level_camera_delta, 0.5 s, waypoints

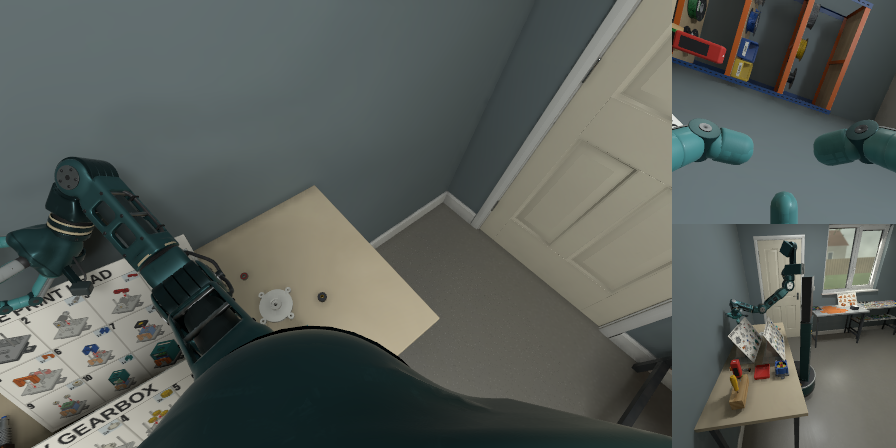R -553 425 158, -67 -3 -74, -10 -98 14, 44, tips 0 -31 137, 26 15 136, -26 15 137. Base. Camera 785, 0 82 57, 100 0 0

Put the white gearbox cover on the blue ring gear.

R570494600453542481501t500500500i500500500m500500500 B500500500
